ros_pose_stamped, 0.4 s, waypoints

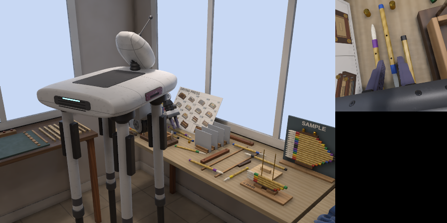R 726 58 839, -17 -48 -86, -94 34 0, 26. Base. Camera -1072 -856 1665, 83 45 -33, 48 -88 -1
pose: {position: {x: 0.7265, y: 0.0583, z: 0.8394}, orientation: {x: 0.552, y: -0.791, z: 0.152, w: 0.214}}
gripper: {position: 0.0261}
base: {forward: 0.0000, left: 0.0000, turn_left: 0.000}

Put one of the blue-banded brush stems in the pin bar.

pose: {position: {x: 0.7241, y: 0.0470, z: 0.8208}, orientation: {x: 0.553, y: -0.791, z: 0.151, w: 0.213}}
